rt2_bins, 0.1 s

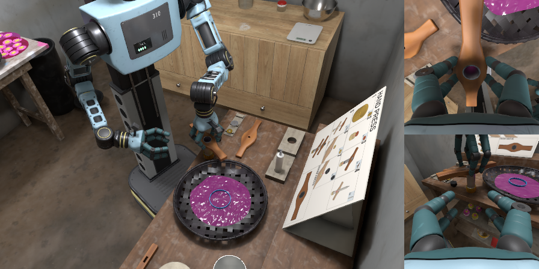R 306 -146 881, 66 71 -24, 73 -68 0, 55, tips 19 -36 131, 19 35 131, -19 35 131, -19 -36 131. L 414 -29 894, 1 -1 -100, -18 -98 1, 43, tips 19 29 130, 19 -30 131, -19 -31 130, -19 31 131. Base. Camera 1025 -522 1745, -55 42 -72, 67 74 -8

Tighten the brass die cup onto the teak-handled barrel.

0 128 128 128 128 128 128 128 128 128 128 128 128 128 128 128 128 128 128 128 128 128 126 127 128 117 190 128 128 128 128 128 128 128 128 128 128 128 128 128 128 128
